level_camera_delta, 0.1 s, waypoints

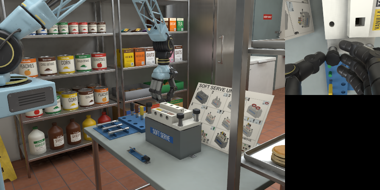R 102 322 1250, 0 100 0, -88 0 -48, 29, tips 0 -26 176, 30 21 178, 0 26 178, -30 22 178. Base. Camera 527, -1 23 97, 100 3 0

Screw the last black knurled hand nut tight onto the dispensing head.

R500500500500500500482t500522490i500491496m500488496r500491496 B501500500
